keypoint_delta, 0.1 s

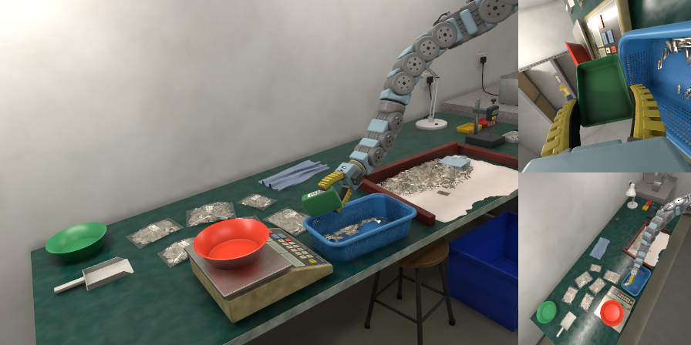R 142 583 1143, -73 38 -57, 36 92 14, 76. Base. Camera 1503, -5 37 93, 99 13 0

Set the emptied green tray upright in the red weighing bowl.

R490490503513519490495499513 B500500500
